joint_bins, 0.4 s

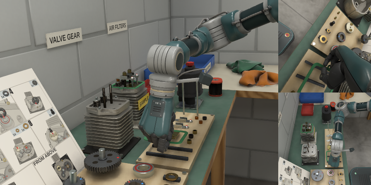R joints 67 23 -90 106 63 -78 -4, 415 32 881, 5 -47 -88, 7 88 -47, 0, tips 18 36 107, 19 53 107, 6 44 65, -10 41 58, -21 41 52. Torso joints 755. Base. Camera 176 746 1240, 38 -88 -28, -92 -39 -5

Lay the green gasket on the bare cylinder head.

155 125 151 113 162 106 108 0 128 128 128 128 128 128 128 128 128 128 128 128 128 128 128 128 128 128 128
